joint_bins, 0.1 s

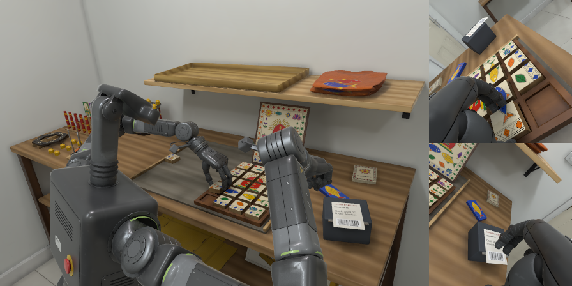R joints 144 82 -88 123 92 -81 34, 449 -323 1010, 17 3 -99, 97 17 17, 54, tips 15 12 124, 24 81 126, 6 82 125, -10 40 66, -22 39 59. L joints 123 51 -106 111 117 -41 -25, 496 88 842, 4 -14 -99, -27 95 -14, 45, tips 15 -16 124, 24 -76 126, 6 -76 126, -10 -43 56, -22 -42 51. Torso joints 124. Base. Camera -107 -731 1450, 54 74 -40, 78 -62 -9

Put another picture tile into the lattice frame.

128 128 128 128 128 128 128 143 128 128 128 128 128 128 128 128 128 128 128 128 128 128 128 128 128 128 128 128 128 128 123 128 129 128 128 128 128 128 128 128 128 128 128 128 128 128 128 128 128 128
